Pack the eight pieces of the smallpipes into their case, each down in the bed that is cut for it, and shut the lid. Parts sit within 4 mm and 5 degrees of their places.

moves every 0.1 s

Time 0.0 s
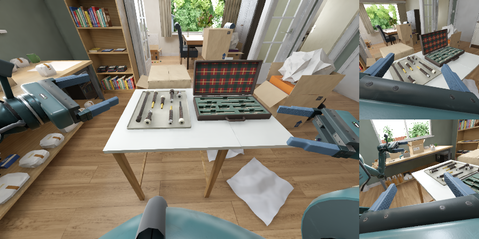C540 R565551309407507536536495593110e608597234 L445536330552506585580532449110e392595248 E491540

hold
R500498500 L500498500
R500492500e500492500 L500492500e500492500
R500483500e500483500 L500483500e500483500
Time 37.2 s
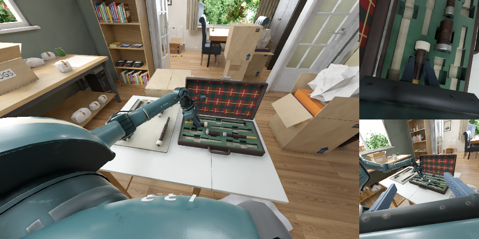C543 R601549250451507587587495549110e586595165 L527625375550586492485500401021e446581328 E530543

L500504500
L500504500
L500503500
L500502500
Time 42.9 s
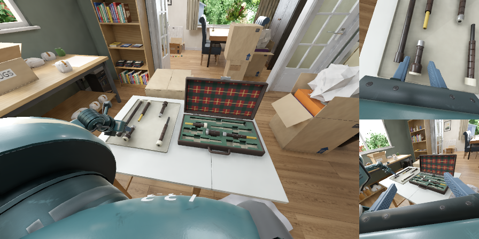C543 R601549250451507587587495549110e586595165 L429616358510582557599500483042e383574264 E530543

L501510506
L502517510
L503522512
L503522512
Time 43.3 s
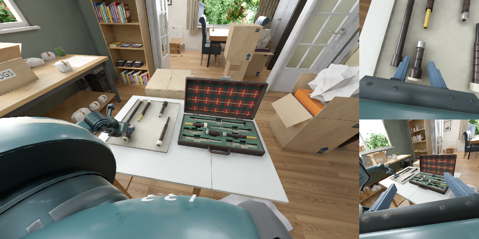C543 R601549250451507587587495549110e586595165 L430622362510582556599500483042e384576267 E530543

L502519511500501500500
L501514508
L501511506e501500507
L501507503
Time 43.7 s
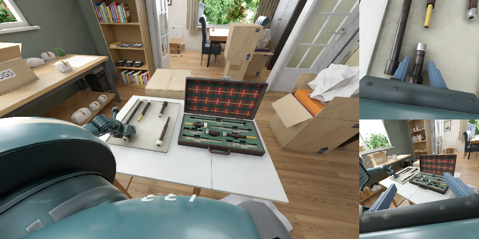C543 R601549250451507587587495549110e586595165 L430629365510582556598500482042e385577271 E530543

hold
hold
hold
L500500500500500501471
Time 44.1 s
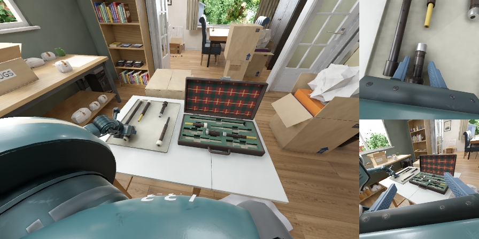C543 R601550250451507587587495549110e586595165 L430630366510582556598500482042e385577271 E530543

hold
L500499500500500500500
hold
L500500500
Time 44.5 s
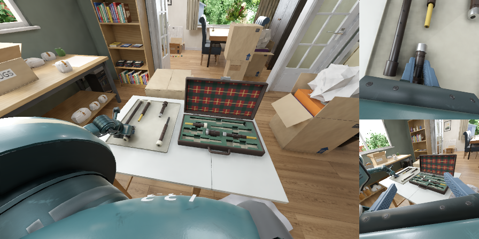C543 R601550250451507587587495549110e586595165 L430630366510582556598500483020e385577271 E530543

hold
L500497500
L500489500
L502477500500500500504
L505464500500501500500
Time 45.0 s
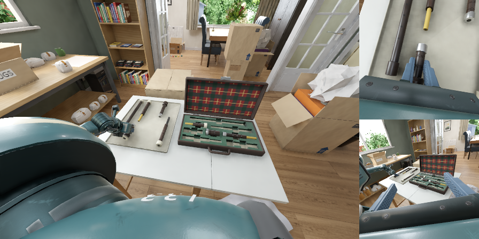C543 R601549250451507587587495549110e586595165 L431625366510582556598500483020e385576272 E530543

L514460500500504500500
L531467501500510500500e496485521
L545479501501515500500e498483529
L553489500501518500500e501483534
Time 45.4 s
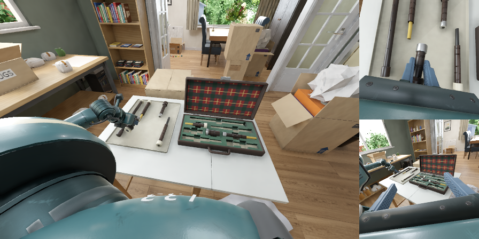C543 R601549250451507587587495549110e586595165 L443611366517582555595501470020e383570280 E530543

L554496499501519499500e503480536
L553499499501519499500
L550500498500518499500
L543500498500517499500
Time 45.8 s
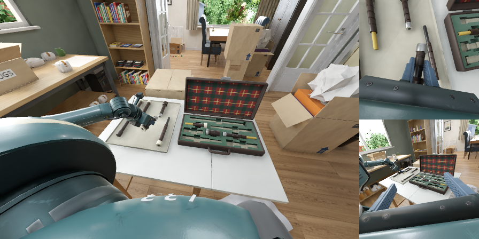C543 R601549250451507587587495549110e586595165 L465611365531581549584501445020e386559297 E530543

L537500498500515498500e513503521
L538500498500516498500e517527513
L542500498500518499500
L543500498501519499500
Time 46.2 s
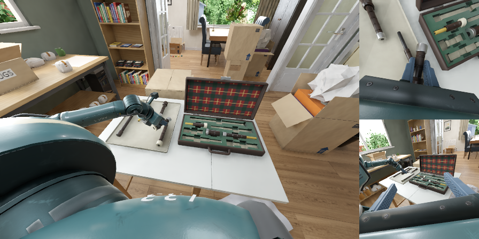C543 R601549250451507587587495549110e586595165 L481610365543581540568500427020e393566304 E530543

L541500497501519499500
L537499497501519499500
L535499497500519499500
L533500498500519499500
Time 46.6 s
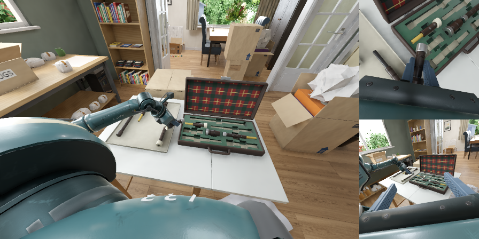C543 R601549250451507587587495549110e586595165 L497610364554580528546500411020e404576311 E530543

L531500498500519499500
L528500499500519499500
L526501499500519499500
L524502500500518499500
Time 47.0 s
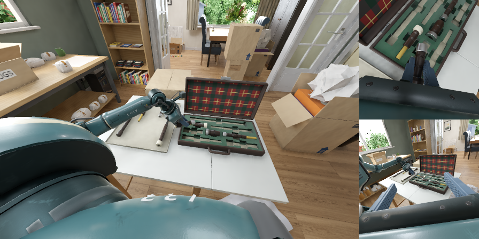C543 R601549250451507587587495549110e586595165 L510611363560579512519500402020e415581317 E530543

L522504501500518499500
L520510501500518499500
L518516501500517499500
L513519500500513499500
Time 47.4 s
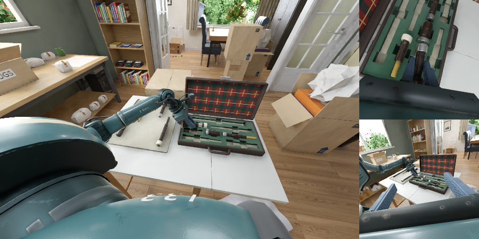C543 R601549250451507587587495549110e586595165 L518614363562578497496500400020e426583321 E530543

L508518500500508499500
L503513500500504500500
hold
hold
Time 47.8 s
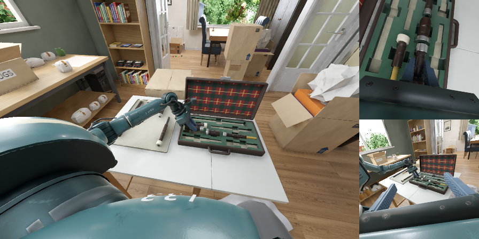C543 R601549250451507587587495549110e586595165 L521620364562578490485500401020e429585321 E530543

L500500500
hold
L500502501
L499504501500501499500
L499505500
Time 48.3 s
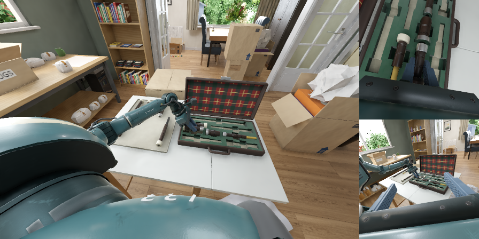C543 R601549250451507587587495549110e586595165 L521621364562578490484500401020e429585321 E530543

L500505500
L500505500
L500506500
L500506500
